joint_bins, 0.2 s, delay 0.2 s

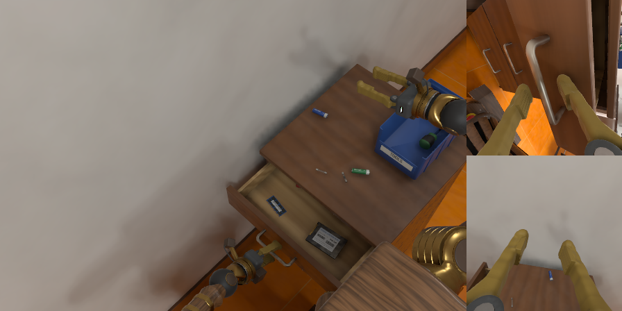R joints 121 119 86 138 70 42 32, 391 -455 488, 98 5 -21, 3 -99 -10, 46. L joints 63 15 70 82 123 11 25, 389 -124 35, -1 -83 -56, 0 -56 83, 38. Torso joints 288. Camera 35 233 1403, 41 -31 -85, -70 -71 -7

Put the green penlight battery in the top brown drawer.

118 138 108 130 117 117 118 114 142 150 123 153 126 128 133 97 128
